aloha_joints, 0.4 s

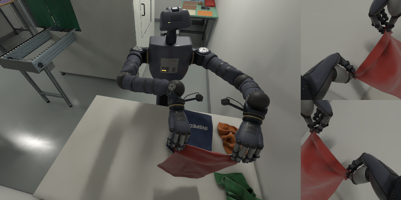R joints 97 8 -73 69 36 -72 47, 737 9 1233, 48 -9 -87, 87 19 46, 2, tips 17 38 124, 22 55 127, 4 56 126, -13 47 122, -28 49 109. L joints 91 35 -61 65 72 -52 -6, 773 210 1233, 48 -8 -87, -75 48 -46, 0, tips 16 -38 125, 22 -53 126, 7 -50 126, -12 -47 122, -27 -49 109. Torso joints 709. Base. Camera 976 -88 1767, -66 -4 -75, -5 100 -1
[1.582, 0.608, -1.060, 1.133, 1.265, -0.906, -0.111, 0.00, 0.016, -0.038, 0.125, 0.022, -0.053, 0.126, 0.007, -0.050, 0.126, -0.012, -0.047, 0.122, -0.027, -0.049, 0.109, 1.691, 0.148, -1.269, 1.196, 0.624, -1.259, 0.818, 0.03, 0.017, 0.038, 0.124, 0.022, 0.055, 0.127, 0.004, 0.056, 0.126, -0.013, 0.047, 0.122, -0.028, 0.049, 0.109, 0.709, 0.000, 0.000, 0.000]

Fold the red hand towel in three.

[1.590, 0.605, -1.054, 1.136, 1.260, -0.907, -0.103, 0.00, 0.020, -0.076, 0.106, 0.019, -0.031, 0.116, 0.005, -0.039, 0.120, -0.012, -0.047, 0.122, -0.028, -0.050, 0.109, 1.698, 0.154, -1.263, 1.207, 0.617, -1.259, 0.819, 0.00, 0.019, 0.072, 0.107, 0.020, 0.033, 0.116, 0.005, 0.046, 0.121, -0.013, 0.048, 0.122, -0.028, 0.050, 0.109, 0.709, 0.000, 0.000, 0.000]
